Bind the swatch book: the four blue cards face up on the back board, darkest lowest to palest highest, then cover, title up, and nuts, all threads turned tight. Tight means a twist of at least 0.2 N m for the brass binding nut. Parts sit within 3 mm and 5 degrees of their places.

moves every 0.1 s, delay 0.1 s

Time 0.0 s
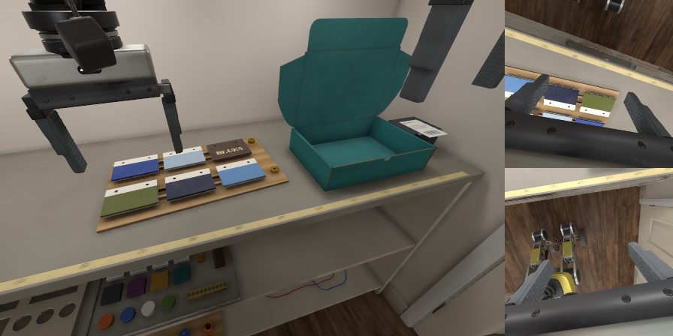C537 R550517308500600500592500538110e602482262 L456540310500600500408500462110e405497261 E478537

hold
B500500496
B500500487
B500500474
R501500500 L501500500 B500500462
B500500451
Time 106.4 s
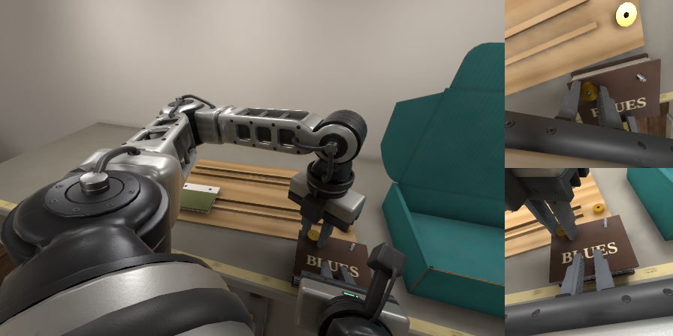C534 R531585301524556579596501471016e586546232 L527586317500600500562500422025e464540351 E557534

L501501500500557500500
L500501500500558500500
L500501500500558500500
L501501500499557500500
L501501500499557500500e500497500
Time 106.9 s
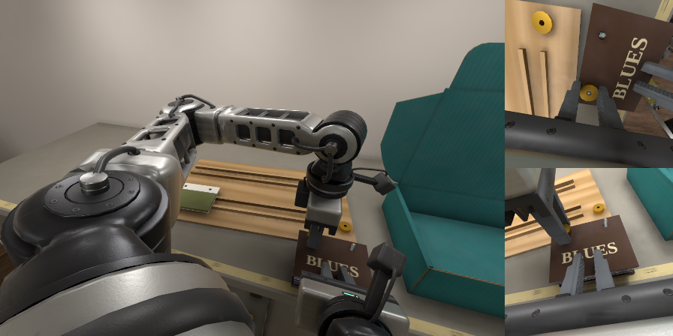C534 R531585301524556579596501471016e586546232 L527586317500600500459500409025e464540351 E557534

L501501500500557500500
L500501500500557500500
L500501500500558500500
L500501500500558500500
L500501500500557500500
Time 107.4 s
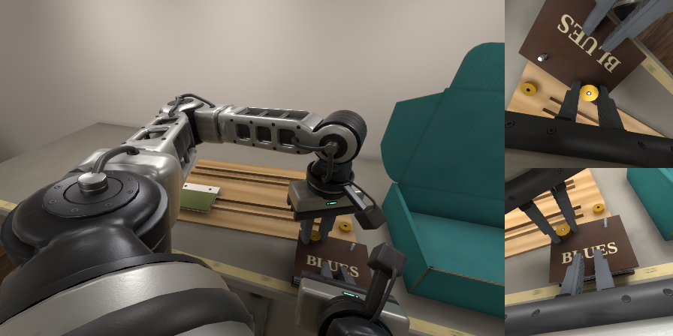C534 R531585301524556579596501471016e586546232 L527586317500600500400500494025e464540351 E557534

L500501500500557500500
L500501500500557500500e500496500
L500501500500558500500
L500501500500558501500
L500501500500557501500
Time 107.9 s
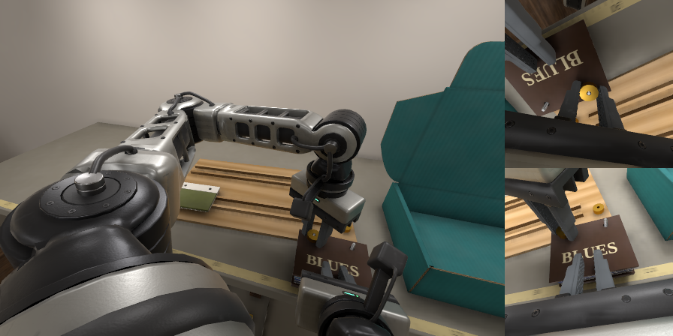C534 R531584301524556579596501471016e586546232 L527586317501600500449500586025e463539351 E557534

L500501500500556500500
L500501500500548500500
L500501500500536500500
L500501500500520500500
L500501500500507500500
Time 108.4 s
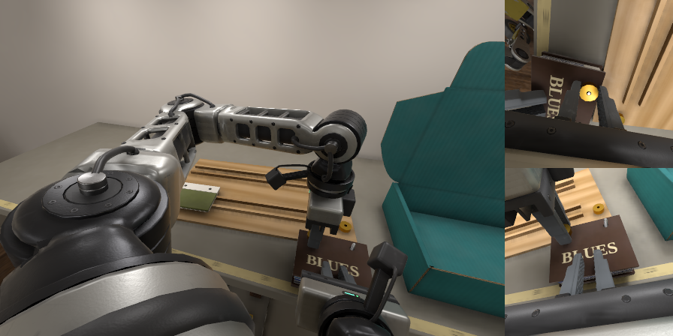C534 R531584301524556579596501471016e586546232 L527586317500600500532500595025e464539351 E557534

hold
hold
L500501500500500500511
hold
hold
hold
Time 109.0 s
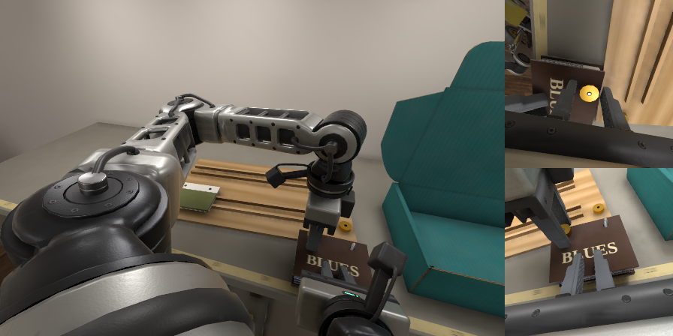C534 R531584301524556579596501471016e586546232 L527586317500600500534500594036e464540351 E557534

L500500501500494500500
L500500501500481500500
L501500501500467500500
L501500500500454500500e502496500
L500500500500446500500
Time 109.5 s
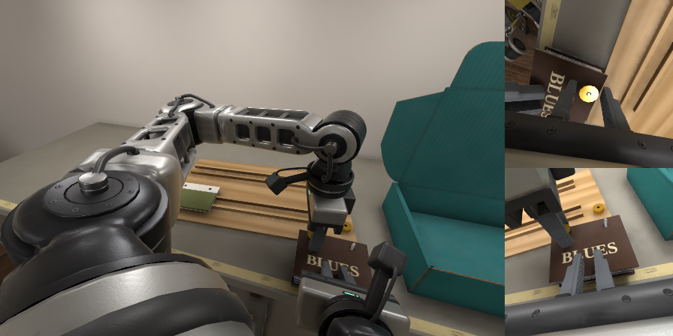C534 R531584301524556579596501471016e586546232 L527586317500600500507500600036e464540351 E557534

L500500500500443500500
L500500501499442500500
L500500501499442500500
L500500500500443500500
L500501500500443500500
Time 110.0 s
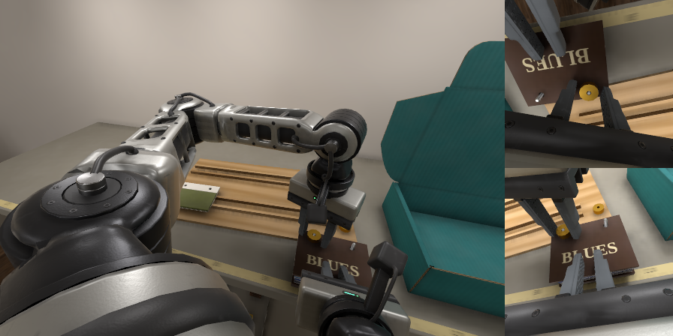C534 R531584301524556579596501471016e586546232 L527586317500600500416500554036e464539351 E557534

L500501500500443500500
L500500500500443500500e500497500
L501500500500443500500
L500500501500442500500
L500501501500442500500
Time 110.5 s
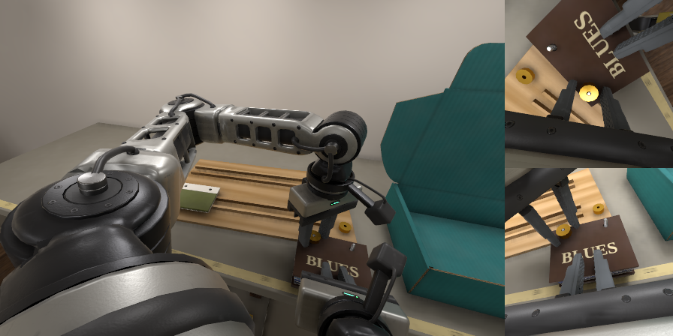C534 R531585301524556579596500471016e586547232 L527586317500600500413500451036e464540351 E557534

L500500500500443500500
L500500500500443500500
L500500500500443500500e500498500
L500501500500443500500
L500500500500443500500
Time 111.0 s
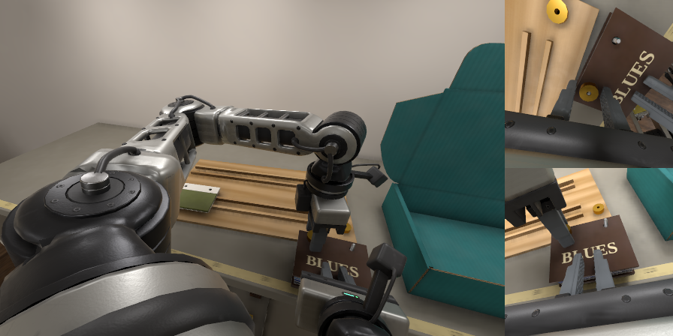C534 R531585301524556579596501471016e586547232 L527586317500600500504500400036e464540351 E557534

L501500501500443500500
L501500501500443500500
L500501500500442500500e501496500
L500501500500442500500
L500500500500443500500
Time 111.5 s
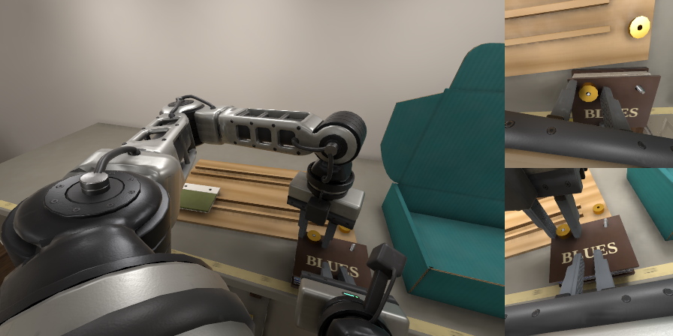C534 R531585301524556579596501471016e586546232 L527586317500600500590500457036e464539351 E557534

L500500500500443500500
L500500500500448500500
L500500500500458500500
L500500500500472500485
L500500501500487500500
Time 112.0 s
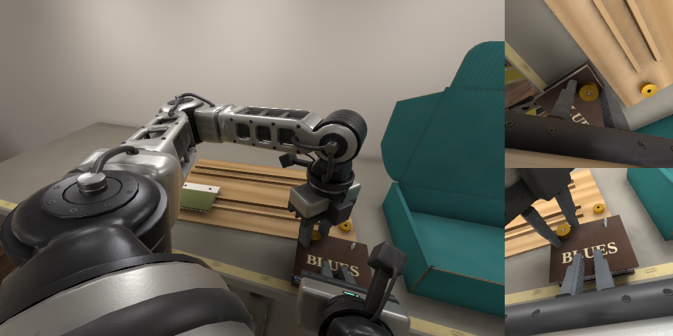C534 R531584301524556579596501471016e586546232 L527586317500600500589500546036e464539351 E557534

hold
hold
hold
hold
hold
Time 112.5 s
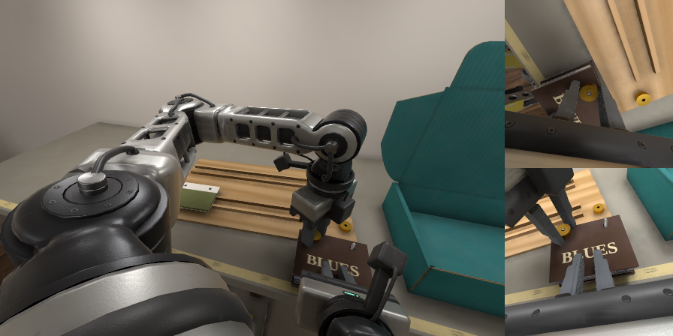C534 R531584301524556579596501471016e586546232 L527586317500600500579499561028e464539351 E557534

hold
L500501500499506500495
L500501500500518500500
L500501500500531500500
L500501500500544500500
L500501500500552500500e502497499
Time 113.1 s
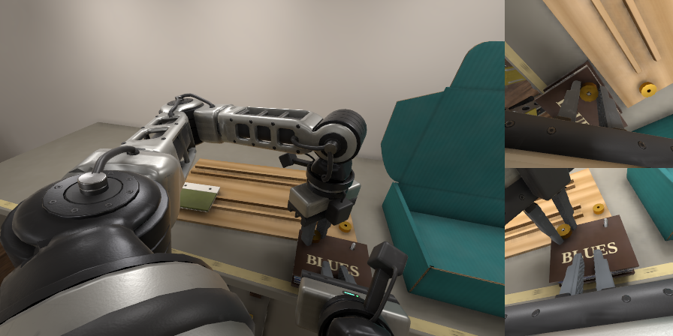C534 R531584301524556579596501471016e586546232 L527586317500600500592500539025e464540351 E557534

L500501500500555500500
L500501500500556500500
L500501500500556501500
L500501500500555500500
L500501500500555500500
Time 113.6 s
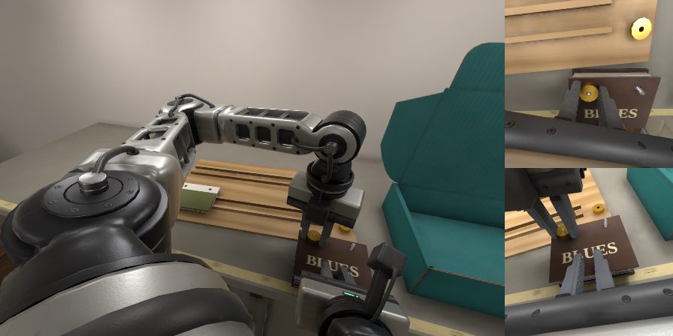C534 R531585301524556579596501471016e586546232 L527586317500600500581500441025e464540351 E557534

L500501500500556500500
L500501500500556500500e500497500
L500501500500555500500
L500501500500555500500
L500501500500556500500
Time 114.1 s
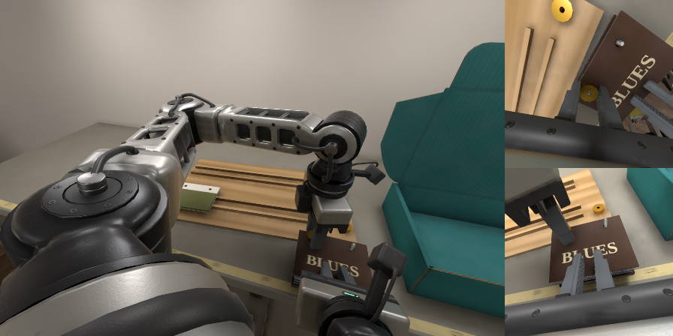C534 R531585301524556579596501471016e586546232 L527586317500600500489500401025e464539351 E557534

L500501500500556500500
L500501500500556500500
L500500500500556500500
L500500500500555500500e500497500
L500500500500556500500
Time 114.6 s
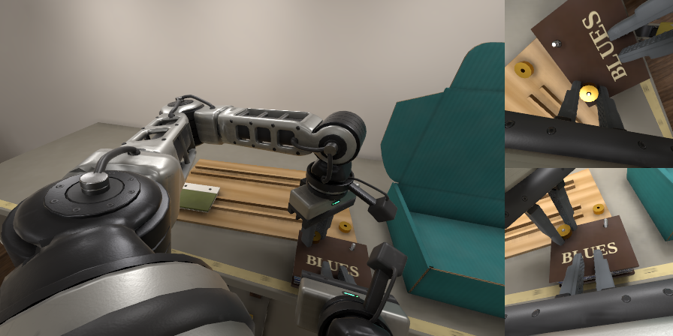C534 R531585301524556579596501471016e586546232 L527586317500600500408500460025e464540351 E557534

L500500501500556500500
L500500501500556500500
L500500501500551500500
L500500500500541501500
L500500500500528501500
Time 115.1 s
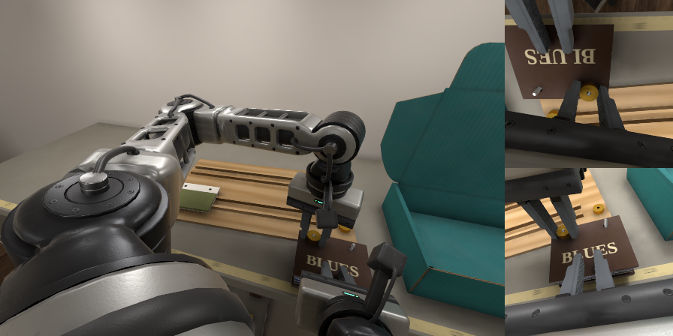C534 R531585301524556579596501471016e586546232 L527586317501600500414501550026e463540351 E557534

L500500500500514500500
hold
hold
L501500501500511500500
L501500501500524500500e501498500
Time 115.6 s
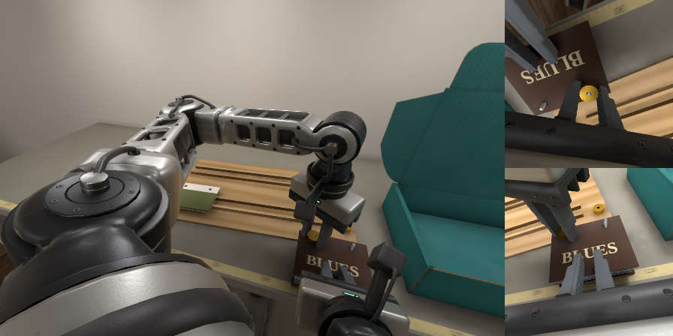C534 R531585301524556579596500471016e586546232 L527586317500600500436500576025e464540351 E557534

L500500500500537500500
L500500500500544500500
L500500500500539500500
L500500500500530500500
L500500500500517500500
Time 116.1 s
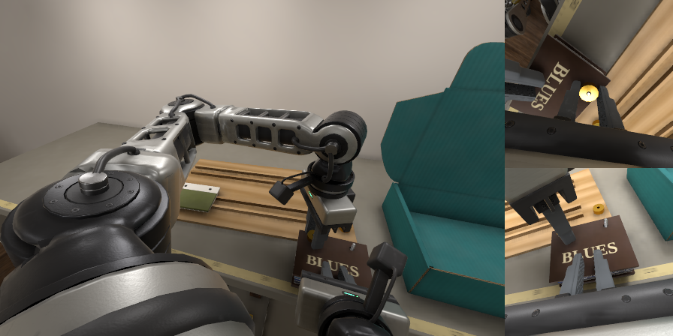C534 R531585301524556579596501471016e586546232 L527586317500600500494500600026e464540351 E557534

hold
hold
L500500500500500500519
hold
hold
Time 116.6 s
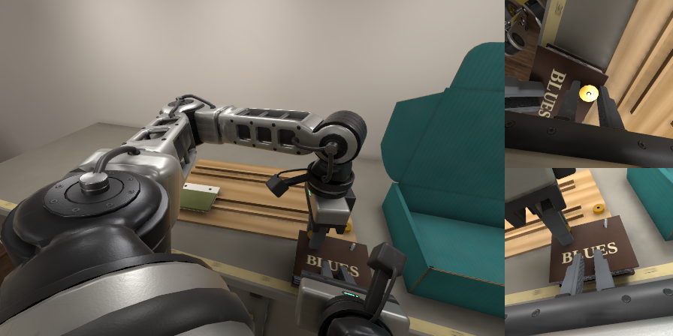C534 R531585301524556579596500471016e586546232 L527586317500600500509500600040e464540351 E557534

hold
L501498501
L501485501
L502473501500497500500e505489501
L506475503500482500500e507487501
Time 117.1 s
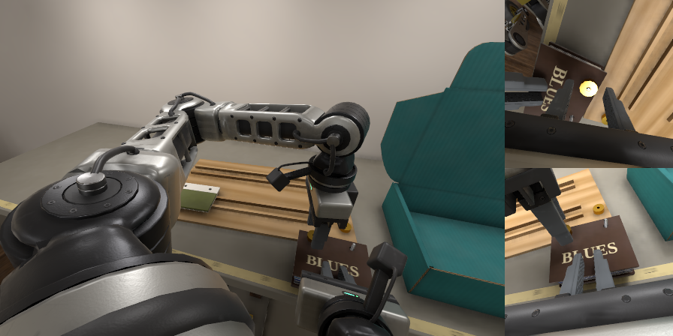C534 R531585301524556579596501471016e586546232 L527581317500600500508500600044e464539351 E557534

L511484506500466500500
L513492507500455500500
L513497507500449500500
L514500507500447500500
L515501508500447500500
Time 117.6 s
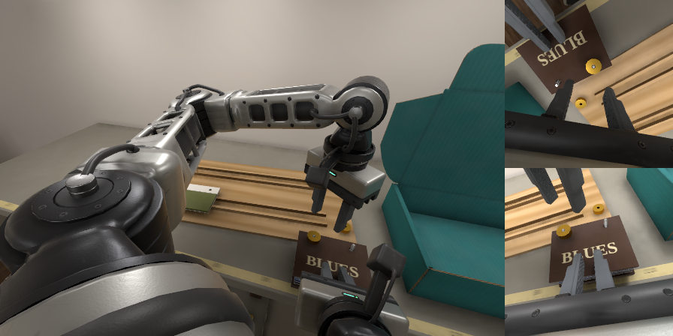C534 R531585301524556579596500471016e586547232 L533575320500600500438500578044e469536351 E557534

L515500508500447500500
L515500508500447500500e509497500
L515500508500447499500e508496500
L515500508500446499500e510497499
L515501508500447500500
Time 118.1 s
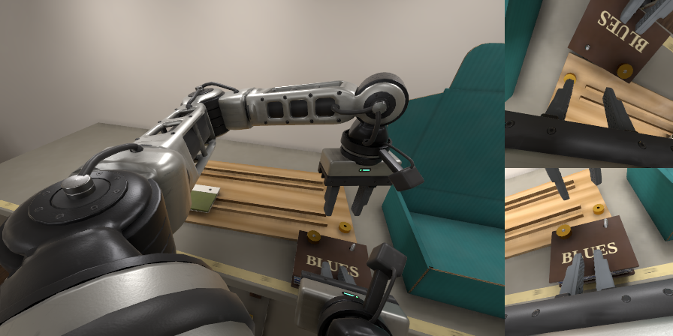C534 R531584301524556579596501471016e586546232 L541575325500600500401500488044e475535351 E557534

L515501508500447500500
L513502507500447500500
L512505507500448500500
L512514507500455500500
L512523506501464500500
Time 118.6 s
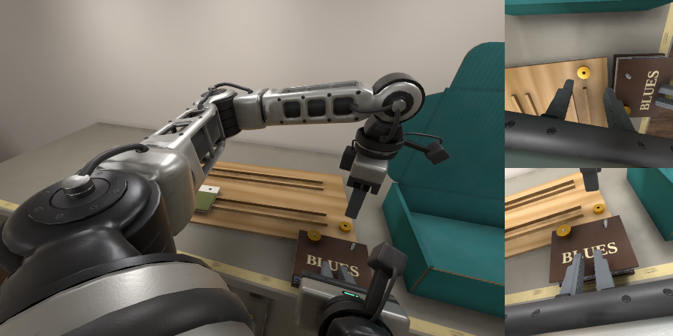C534 R531584301524556579596500471016e586546232 L549577329500600500456499410044e481535350 E557534

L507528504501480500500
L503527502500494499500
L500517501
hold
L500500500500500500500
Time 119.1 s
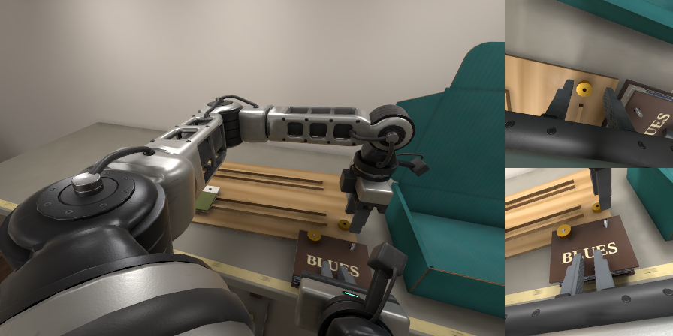C534 R531584301524556579596500471016e586546232 L551588330500600500480500402044e482540350 E557534

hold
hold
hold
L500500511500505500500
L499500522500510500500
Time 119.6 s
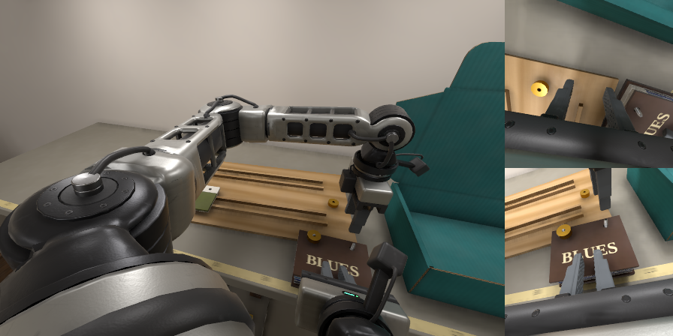C534 R531584301524556579596501471016e586546232 L551588331500600500479500402044e482540350 E557534

L498500527500512500500
L498500527500513500500
L498500525500512500500
L499500521500509500500
L500500513500505500500
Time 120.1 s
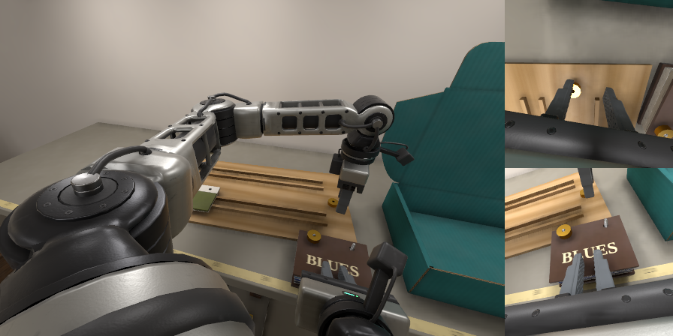C534 R531584301524556579596500471016e586546232 L550588344500600500458500409044e479539350 E557534

hold
hold
hold
L499501502500504500500
L498501505500508500500
L497501506500509500500e495495501
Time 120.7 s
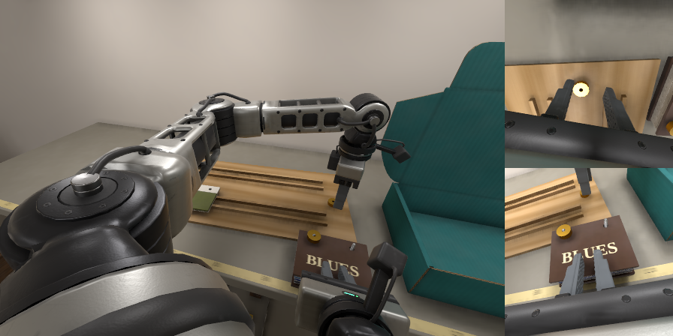C534 R531584301524556579596501471016e586546232 L550588347500600500453500412044e478539351 E557534

L497502506500509500500e495495501
L498503506500509500500e498501500
L498507505500508500500e498503500
L499514503500505500500
L500518501
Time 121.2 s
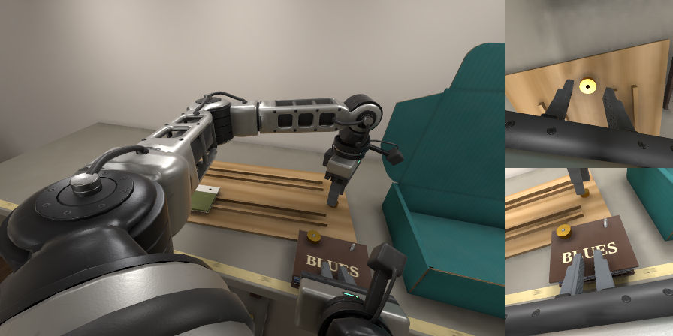C534 R531585301524556579596500471016e586547232 L549589350500600500440500420044e477539351 E557534

L500512501
L500504501
hold
L500500500500500500477
hold
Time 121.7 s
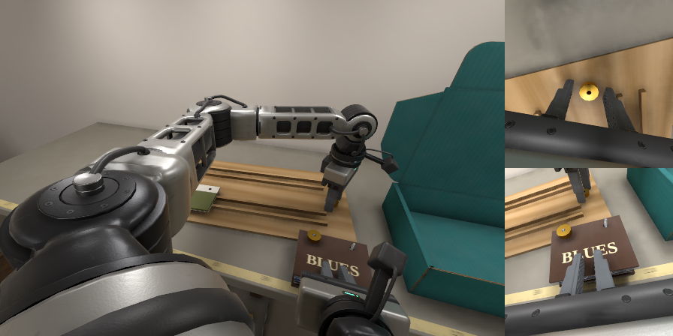C534 R531584301524556579596500471016e586546232 L548594350500600500437500422044e476540351 E557534

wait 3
L501501500500500500496
hold
L500500500
hold
L500498500
L500485500
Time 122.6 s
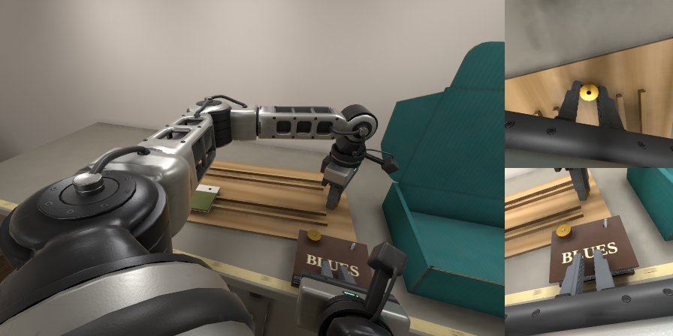C534 R531584301524556579596501471016e586546232 L548594350500600500437500422024e476540351 E557534

L500470499
L498460492500498500500
L495459484500493500500
L494471481500475500500
L494486481500456501500
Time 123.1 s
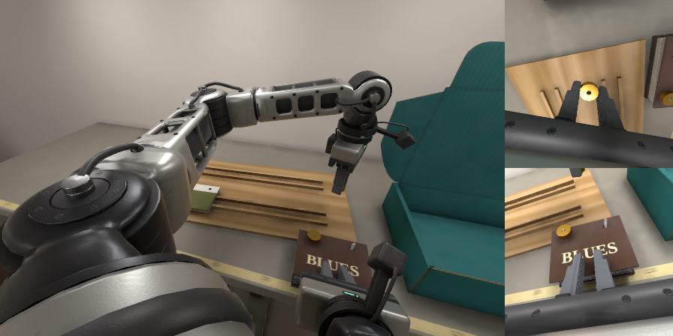C534 R531584301524556579596500471016e586546232 L547576345501600501445501416024e476535351 E557534

L493495478499448501500
L492497473499446500500
L491498470500446500500e496497500
L490499469500446500500e498496500
L491499469500446500500e500495500
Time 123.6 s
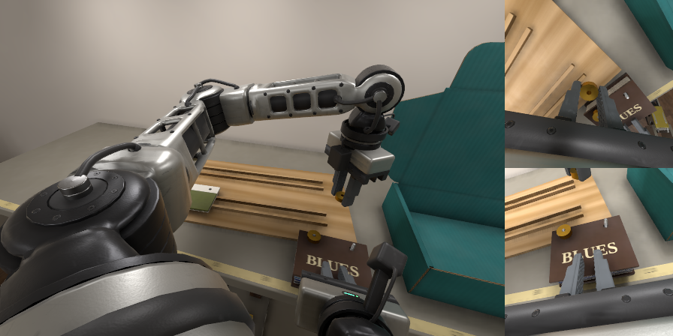C534 R531585301524556579596500471016e586546232 L543574331500600501540500408024e475534351 E557534

L491499469499446500500e502497500
L493498472499446500500
L494498476499446500500
L496498478500446500500
L499498480500446501500
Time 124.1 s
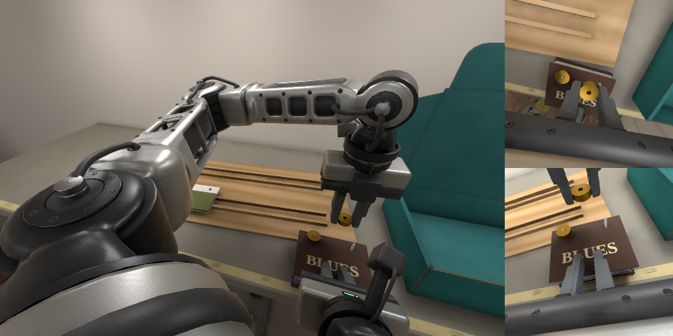C534 R531585301524556579596500471016e586546232 L538573316501600500599499487024e476532351 E557534

L507496488499447501500
L515496497499450500500e514492497
L516504502500464500500
L511512503500480500500
L505510503500492499500
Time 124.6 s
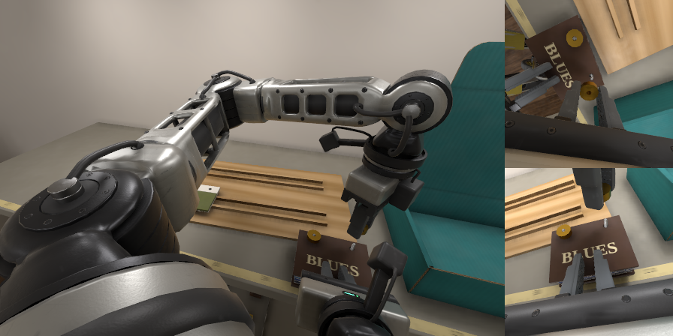C534 R531584301524556579596501471016e586546232 L544573312500600500577500564024e483529350 E557534

hold
L501500500500500500500
hold
hold
L500509501
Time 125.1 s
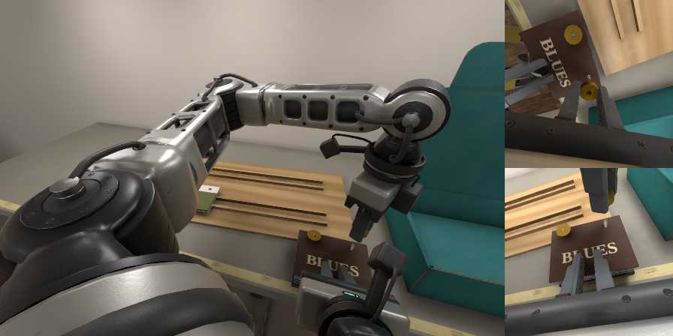C534 R531584301524556579596501471016e586546232 L544575312500600500574500567024e484531350 E557534

L500518501
L499518500
L499514500
L500510501
L501506501
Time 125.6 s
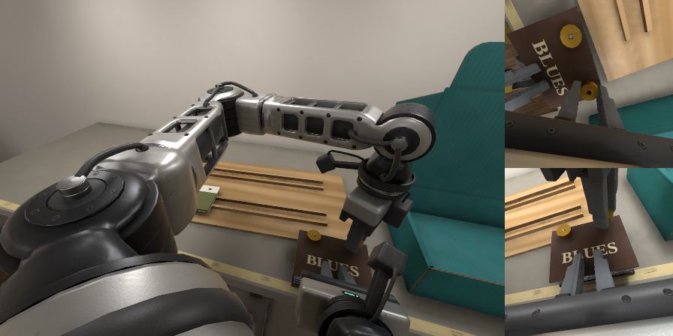C534 R531584301524556579596500471016e586546232 L544582312500600500574500567024e483534350 E557534

hold
L500501500
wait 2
L500503501
L500506501500502500500
L500505500500513500500
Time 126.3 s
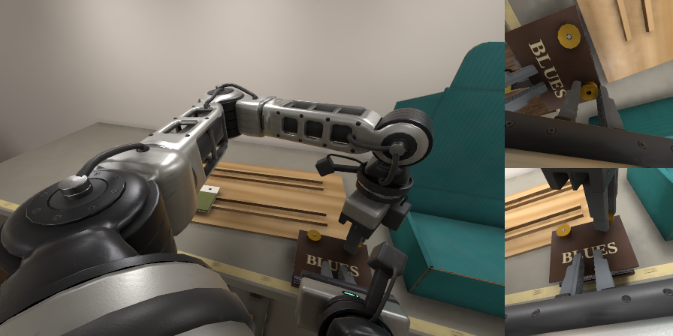C534 R531584301524556579596500471016e586546232 L544584312500600500574500567024e483535350 E557534

L500502500500527500500
L500501500500543500500
L500501500500554500500
L500501500500558500500
L500501500500559500500e500498500
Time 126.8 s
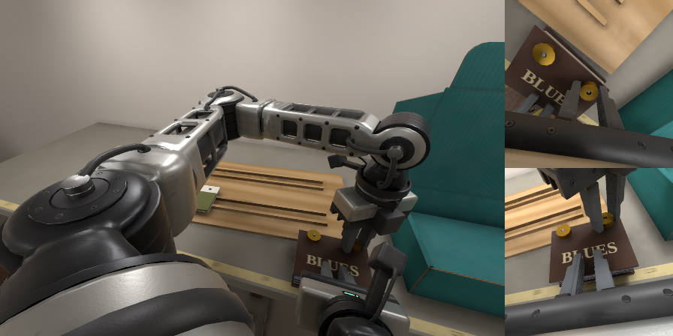C534 R531584301524556579596500471016e586546232 L544585312500600500599500513024e483536350 E557534

L500501500500559500500
L500501500500559500500
L500501500500559500500
L500501500500559500500
L501501500500559500500
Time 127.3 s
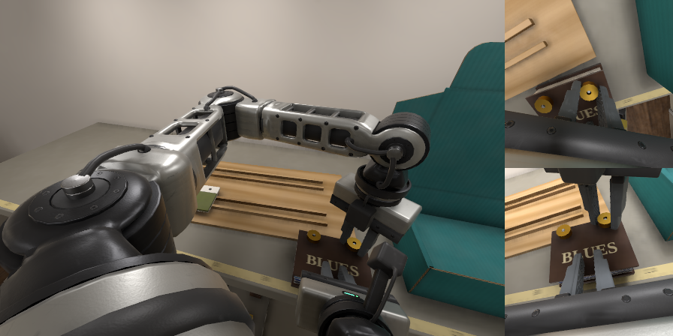C534 R531585301524556579596500471016e586546232 L544585312500600500555500416024e483536350 E557534

L501501500500559500500e501497500
L501501500500559500500
L501501500500558500500
L501501500500558500500
L501501500500559500500
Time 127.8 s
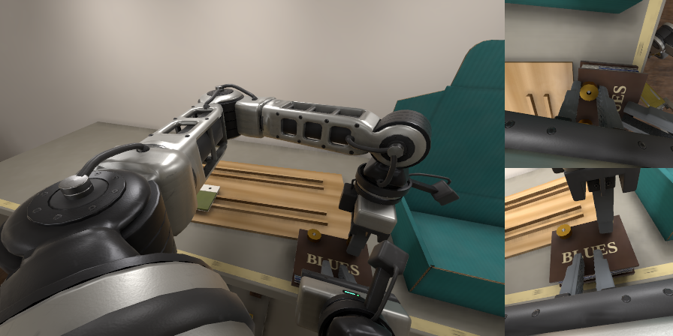C534 R531584301524556579596501471016e586546232 L544584312500600500449500414024e483535350 E557534

L501501500500559500500
L500501500500559500500e500497500
L500501500500559500500
L500502500500559500500
L500502500500559500500
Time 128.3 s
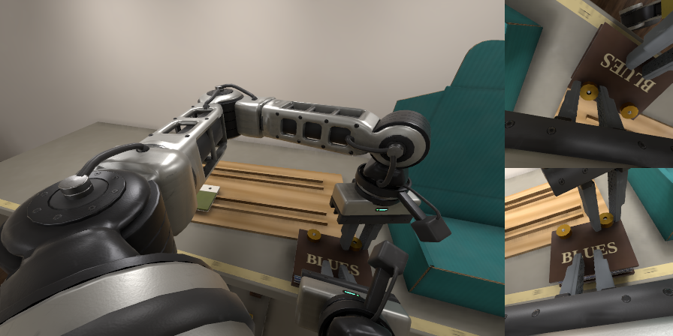C534 R531584301524556579596501471016e586546232 L544584312500600500400500509024e483535350 E557534

L500502500500559500500
L500502500500559501500
L500502500500559501500e501497500
L500502500500559500500
L500502500500557500500
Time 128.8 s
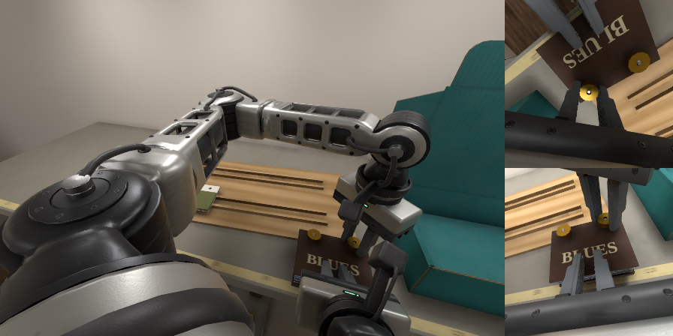C534 R531584301524556579596500471016e586546232 L544584312500600500455500589025e483535350 E557534

L500502500500547500500
L500501500500535500500
L500501500500520500500
hold
hold
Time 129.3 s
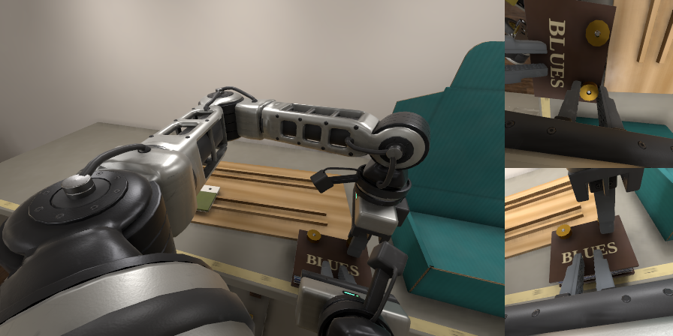C534 R531584301524556579596501471016e586546232 L544585312500600500540500592024e483536350 E557534

L500502500500500501511
hold
hold
hold
L500500501500497499500
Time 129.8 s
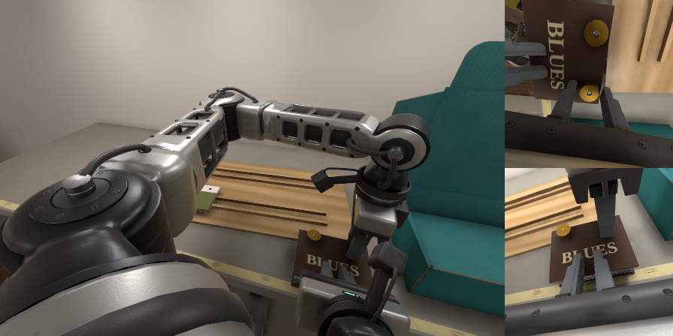C534 R531584301524556579596501471016e586546232 L544585312500600500541500591035e483536350 E557534

L500500501500486499500
L500500501500473500500
L500500500500459500500
L500500500500448500500e502497499
L500500500500444500500
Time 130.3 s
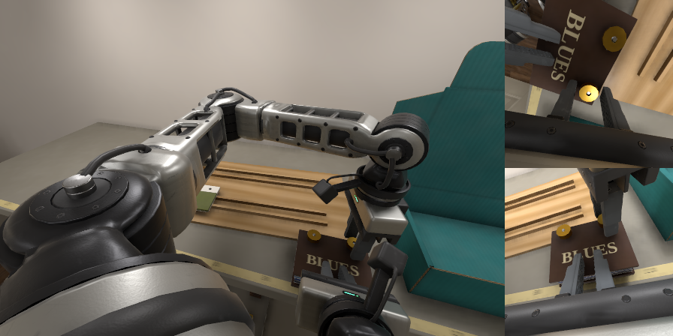C534 R531584301524556579596501471016e586546232 L544585312500600500502500600035e483536350 E557534

L501500500500443500500
L500501500500443500500
L500500501500442500500
L500500501500442500500e500498500
L500500501500443500500
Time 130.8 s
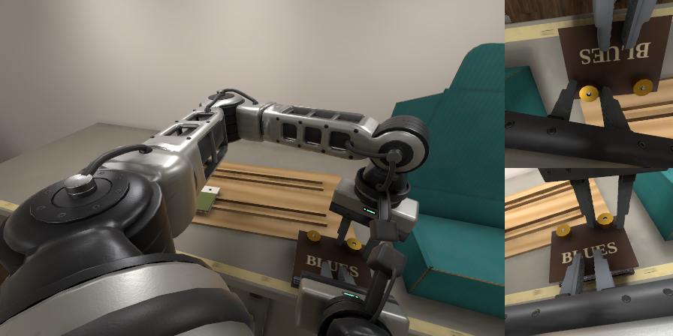C534 R531585301524556579596500471016e586547232 L544586312500600501413500549035e483537350 E557534

L500500500500443499500
L500501500500443499500
L501501500499443500500
L501500501499443500500e500498500
L500500501500443500500
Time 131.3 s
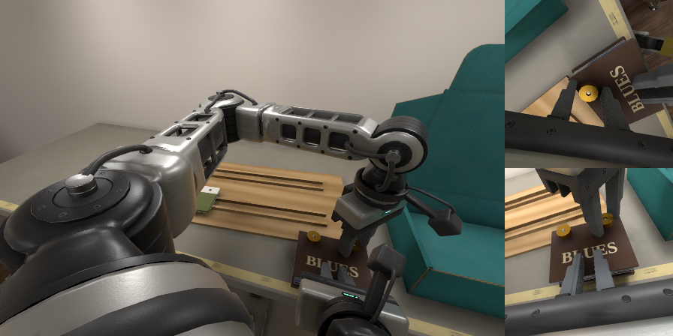C534 R531585301524556579596500471016e586547232 L544586312500600500416500445035e483537350 E557534

L500500500500442500500
L500500500500442500500
L500500500500443500500e500499500
L500501500500443500500
L500501500500443500500
